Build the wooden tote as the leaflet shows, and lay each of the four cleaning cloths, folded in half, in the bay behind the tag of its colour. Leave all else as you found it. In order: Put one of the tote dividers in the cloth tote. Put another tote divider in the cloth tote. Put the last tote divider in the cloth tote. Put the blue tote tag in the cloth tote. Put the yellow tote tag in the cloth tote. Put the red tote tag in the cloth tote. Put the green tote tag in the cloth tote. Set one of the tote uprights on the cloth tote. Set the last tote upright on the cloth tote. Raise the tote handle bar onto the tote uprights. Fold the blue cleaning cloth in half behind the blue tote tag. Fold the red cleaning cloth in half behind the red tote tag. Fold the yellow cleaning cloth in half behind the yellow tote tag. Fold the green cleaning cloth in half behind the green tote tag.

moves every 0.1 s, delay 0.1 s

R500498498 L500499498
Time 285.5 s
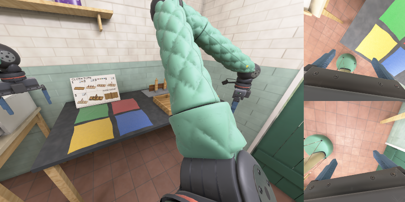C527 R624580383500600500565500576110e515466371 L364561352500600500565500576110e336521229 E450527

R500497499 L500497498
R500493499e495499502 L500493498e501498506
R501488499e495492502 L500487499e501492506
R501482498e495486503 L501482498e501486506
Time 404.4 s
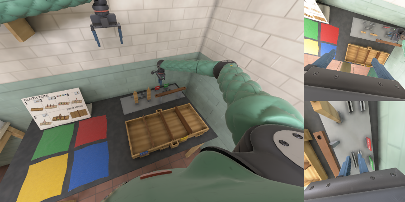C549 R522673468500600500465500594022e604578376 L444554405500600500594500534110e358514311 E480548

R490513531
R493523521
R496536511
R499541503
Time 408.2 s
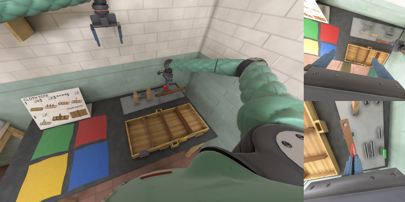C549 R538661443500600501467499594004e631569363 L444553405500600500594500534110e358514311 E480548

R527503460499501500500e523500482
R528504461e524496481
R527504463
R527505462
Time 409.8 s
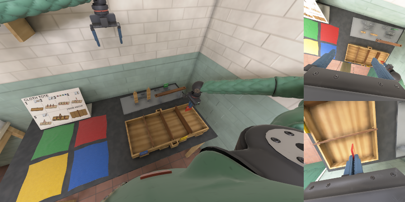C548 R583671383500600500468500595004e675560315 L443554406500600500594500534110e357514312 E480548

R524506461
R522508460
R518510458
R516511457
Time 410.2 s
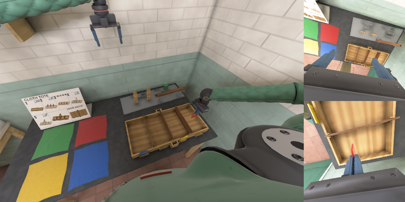C548 R593674368500600500468500595004e681555302 L443554406500600500594500534110e357514313 E480548

R514511456
R514511457e506495482 Le506502506
R512510463
R509509470
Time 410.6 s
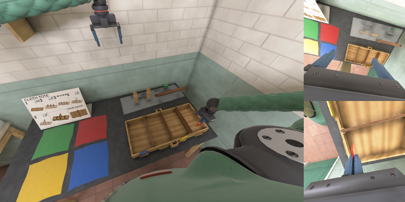C548 R599679351500600500468500595004e684550292 L443554406500600500594500534110e357514313 E480548

R506510480
R502509491
R500505497
hold
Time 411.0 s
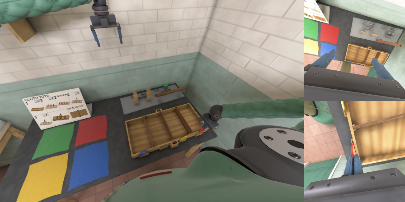C548 R602684343500600500468500595004e685549290 L443554407500600500594500534110e357514313 E480548

hold
hold
hold
hold
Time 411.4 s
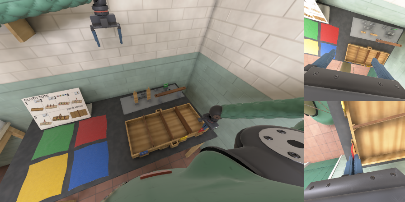C548 R602684342500600500468500595004e685549289 L443554406500600500594500534110e357514313 E480548

R499498499
hold
hold
hold
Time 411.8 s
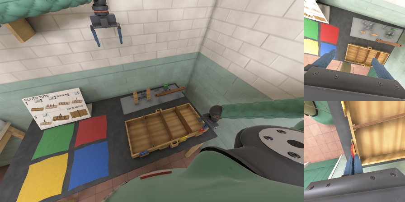C548 R602684343500600500468500595004e685550290 L443554407500600500594500534110e357514313 E480548

hold
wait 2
R499500499
R499501499
R499502499
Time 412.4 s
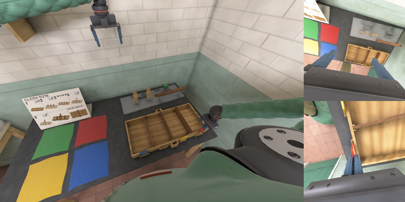C548 R602685343500600500468500595004e685550290 L443554406500600500594500534110e357514313 E480548

R499503498
R499504498
R499504499
R499504499
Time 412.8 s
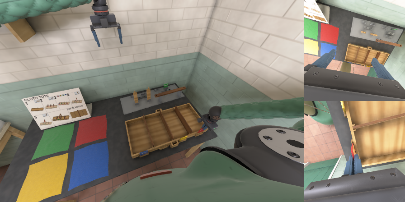C548 R602687342500600500468500595004e685550291 L443554406500600500594500534110e357514313 E480548

R500505498
R500505498
R500504499
R499504499
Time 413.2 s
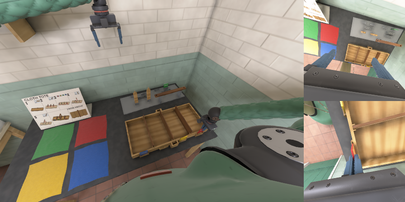C548 R602689343500600500468500595004e684551293 L443554406500600500594500534110e357514313 E480548

R499505498
R499505498
R500504499
R500504499
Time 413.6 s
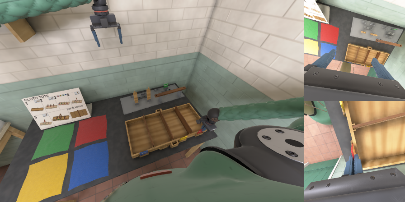C548 R602692343500600500468500595004e684553295 L443554406500600500594500534110e357514313 E480548

R500504498
R499505498
R499504499
R499504499
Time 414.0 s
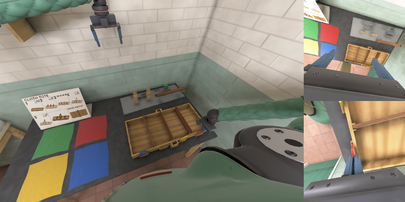C548 R602694342500600500468500595004e683553296 L443554406500600500594500534110e357514313 E480548

R500504499
R500505499
R499505499
R499504499
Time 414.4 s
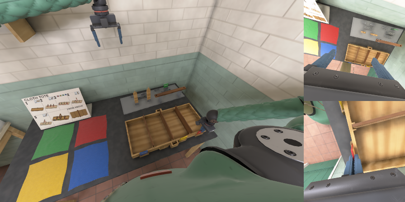C548 R602696343500600500468500595004e683554298 L443554406500600500594500534110e357514313 E480548

R499504498
R500504498
R500504498
R500502499
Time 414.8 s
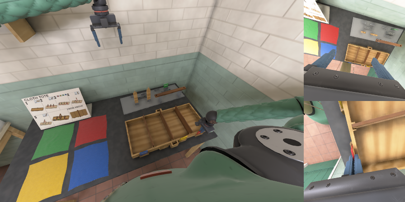C548 R602699343500600500468500595004e682556299 L443554406500600500594500534110e357514313 E480548

R499498499
hold
hold
R500499498
hold
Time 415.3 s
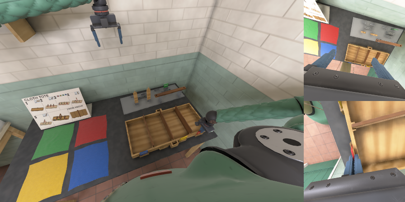C548 R602699343500600500468500595004e682556299 L443554406500600500594500534110e357514313 E480548

hold
R499498498500500500518
hold
hold
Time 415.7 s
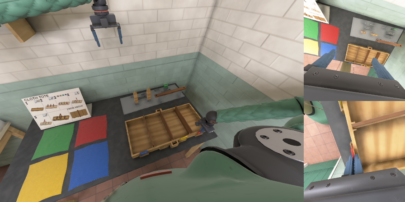C548 R602699342500600500468500595012e682556299 L443554406500600500594500534110e357514313 E480548

R500499499
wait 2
R499497499
R499493499
R499487498
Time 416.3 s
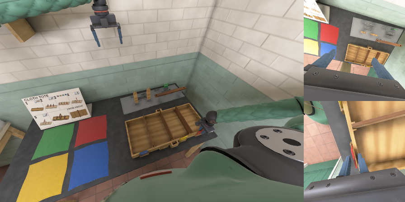C548 R602698343500600500468500595022e682555299 L443554406500600500594500534110e357514313 E480548

R499477498
R499470501
R496469509
R491473520
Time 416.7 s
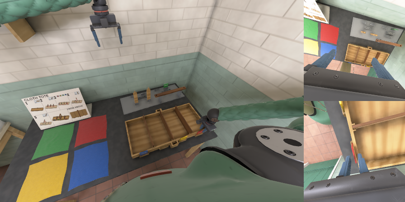C548 R602689343500600500468500595022e684551293 L443554406500600500594500534110e357514313 E480548

R486481532500499499500
R483488541
R481493545
R481493546
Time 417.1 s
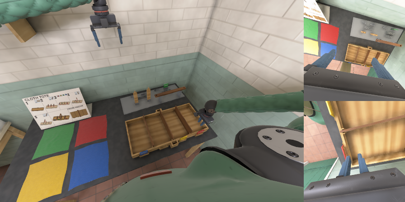C548 R597683355501600500467500595022e682554299 L443554407500600500594500534110e357514314 E480548

R482493544
R481492545
R481492543501499500500
R481492544e480513537
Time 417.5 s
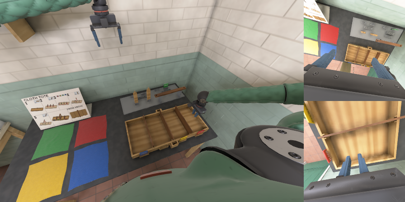C548 R590681374500600500467500595022e677559310 L443554406500600500594500534110e357514312 E480548

R481492545
R481492547
R482494545500499500500
R482493545
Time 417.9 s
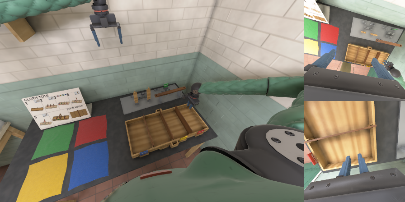C548 R582678393500600500467500594022e670563323 L443554406500600500594500534110e357514313 E480548

R482492545
R481491545
R481492544e470508536
R480492545501499500500
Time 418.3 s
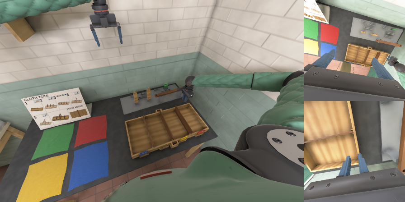C548 R576676411500600500466500594022e662567334 L443554406500600500594500534110e357514312 E480548

R480492546
R482494544
R482494544
R482496545
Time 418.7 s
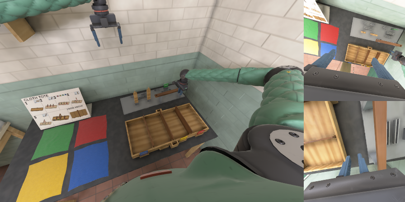C548 R568674431500600500465500594022e651570346 L443554406500600500594500534110e357514312 E480548

R482497546e458511534
R482497545e456508534
R482496545
R482497544
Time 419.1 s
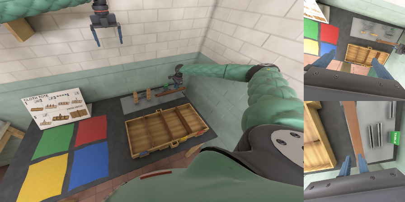C549 R561673450500600500465500594022e638573357 L443554405500600500594500534110e357514312 E480548

R482498545
R482498545
R483498544e441512530
R483498544e437511528
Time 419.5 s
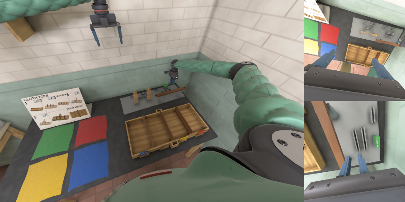C549 R554673469500600500465500594022e622576368 L443554405500600500594500534110e358513311 E480548

R483499543e431513528
R483503540
R486512531
R491523521
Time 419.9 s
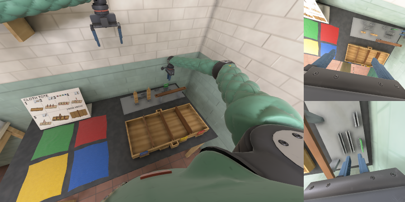C549 R548674487500600500465500594022e601579376 L444554405500600500594500534110e358513311 E480548

R496534510
R499542502
R501541497
R501534496
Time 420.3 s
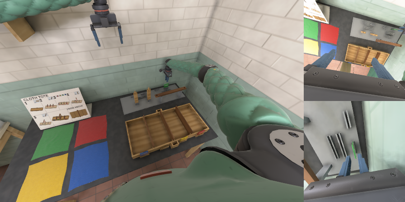C549 R545687494500600500465500594022e586588379 L444554405500600500594500534110e358513311 E480548

R501523496
R499515496
R500505497
hold
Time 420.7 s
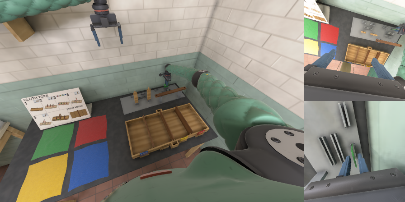C549 R546699493500600500465500594022e579595378 L444554405500600500594500534110e358513311 E480548

hold
hold
R500496496500500500478
hold
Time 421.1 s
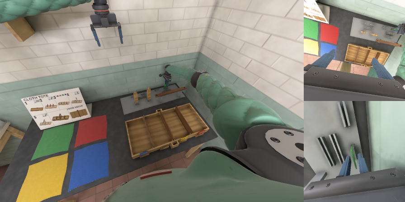C549 R546700494500600500465500594022e578596378 L444554405500600500594500534110e358513311 E480548

hold
hold
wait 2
R500491497
R500484497
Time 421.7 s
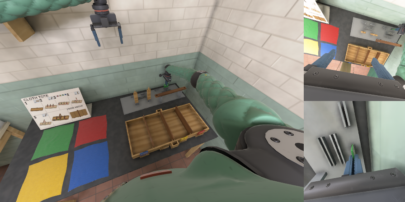C549 R546700493500600500465500594004e578596378 L444554405500600500594500534110e358513311 E480548

R500474497e486492506
R499467497
R501458497
R501454493
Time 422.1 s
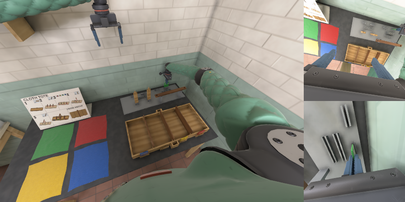C549 R546692493500600500465500594004e584590378 L444554405500600500594500534110e358513311 E480548

R504454486
R506455479e523481498
R508459473e526481496
R508462469
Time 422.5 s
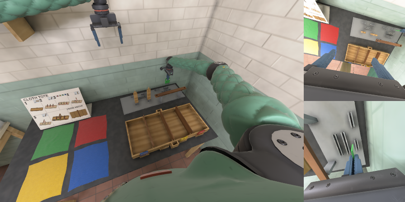C549 R547675489500600501465499594004e600580377 L444554405500600500594500534110e358513311 E480548

R505470464
R502478460
R498487456
R496494452499501500500e519496491
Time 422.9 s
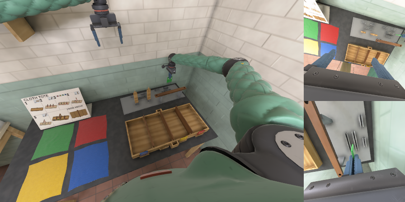C549 R549663475500600501465499594004e617572371 L444554405500600500594500534110e358513311 E480548

R494499450e517497491
R494499450499501500500
R494499450499502500500
R493499449
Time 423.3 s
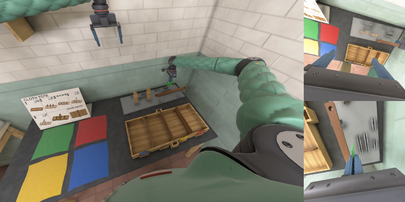C549 R547661456500600501466500594004e629569364 L443554405500600500594500534110e358513311 E480548

R493500450500501500500
R492501450
R489502451e507502494
R486503451e503503497
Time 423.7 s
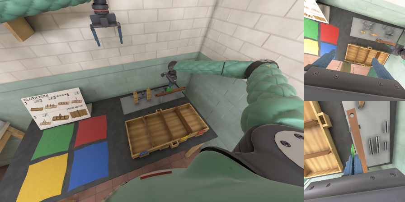C549 R544662437500600501468499595004e638569358 L443554405500600500594500534110e358513312 E480548

R485504453e502503498
R486505452
R485504452
R485504451
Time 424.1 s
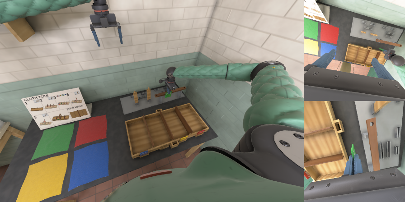C549 R539664418500600501468499595004e642569355 L443554405500600500594500534110e358514312 E480548

R486504452
R485504452
R485505453e495506503
R485505453e494506504
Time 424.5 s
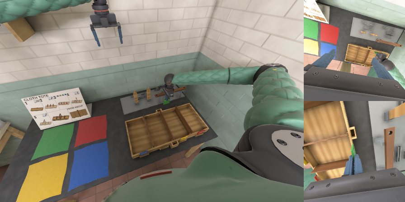C548 R532666397500600501468499595004e644572353 L443554405500600500594500534110e358514312 E480548

R485504453e493508504
R485504452e492511504
R485504453e491510505
R485505451e490511506
